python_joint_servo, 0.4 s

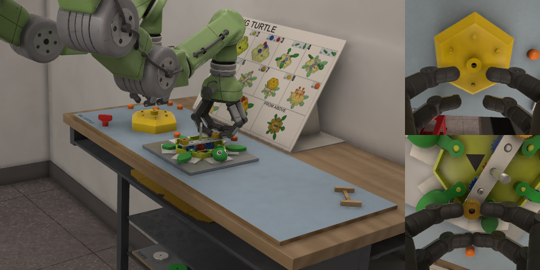R joints -25 18 24 62 132 131 37, 534 13 42, 0 0 -100, -50 86 0, 15, tips 18 -15 130, 18 15 130, -18 6 126, -18 -7 126. L joints 5 -20 66 63 128 138 -145, 469 232 70, 0 -1 -100, 4 -100 1, 27, tips 19 21 131, 18 -21 131, -18 -20 130, -18 20 130. Torso joints 728. Base. Camera -344 -1142 522, 55 77 -31, 82 -57 5
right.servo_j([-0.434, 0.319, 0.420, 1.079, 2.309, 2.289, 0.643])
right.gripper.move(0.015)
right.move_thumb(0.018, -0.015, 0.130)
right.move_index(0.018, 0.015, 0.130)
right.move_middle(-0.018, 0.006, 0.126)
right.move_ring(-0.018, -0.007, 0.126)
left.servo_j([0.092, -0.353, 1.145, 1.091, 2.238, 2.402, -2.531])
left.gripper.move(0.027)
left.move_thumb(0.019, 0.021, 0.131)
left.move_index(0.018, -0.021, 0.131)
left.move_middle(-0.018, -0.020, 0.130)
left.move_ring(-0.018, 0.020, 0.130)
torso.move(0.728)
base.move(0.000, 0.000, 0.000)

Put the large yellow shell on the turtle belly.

right.servo_j([-0.402, 0.341, 0.330, 1.177, 2.273, 2.342, 1.540])
right.gripper.move(0.000)
right.move_thumb(0.018, -0.007, 0.126)
right.move_index(0.018, 0.002, 0.124)
right.move_middle(-0.018, 0.002, 0.125)
right.move_ring(-0.018, -0.003, 0.124)
left.move_ring(-0.018, 0.021, 0.130)
